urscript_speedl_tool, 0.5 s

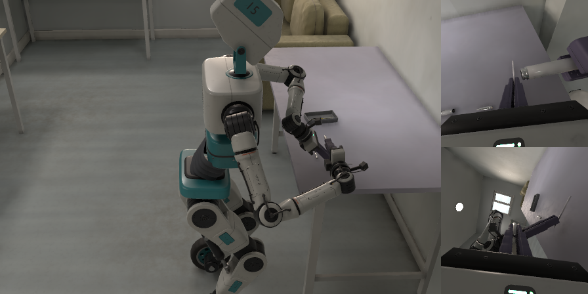R 421 1075 1697, -6 0 100, 12 99 1, 10. L 463 1203 1763, 70 71 -1, -2 0 -100, 4. Base. Camera 1244, 0 54 84, 100 0 0

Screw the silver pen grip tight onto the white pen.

speedl(in_tool([0.000, 0.000, 0.000, 0.00, 0.00, 0.00]), a=5) # right
rq_move(255) # right
speedl(in_tool([0.037, -0.040, -0.061, -0.40, 0.00, 0.41]), a=5) # left
rq_move(255) # left
set_base([0.000, 0.000, 0.000])
